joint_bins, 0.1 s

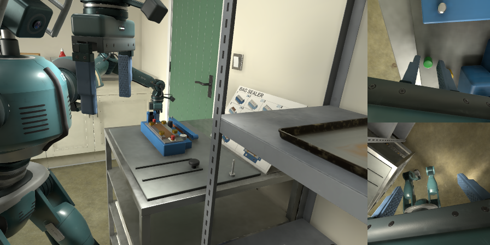R joints 152 36 -120 97 -42 97 -129, 379 -173 383, 0 0 -100, 0 -100 0, 110. L joints 54 106 -87 67 -67 65 -23, 180 737 29, 0 0 -100, 36 -93 0, 34. Torso joints 361. Base. Camera 577 -549 481, -18 93 -31, 98 21 5

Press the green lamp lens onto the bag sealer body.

128 128 128 128 128 128 128 255 128 128 128 128 128 128 128 1 128 128 128 128
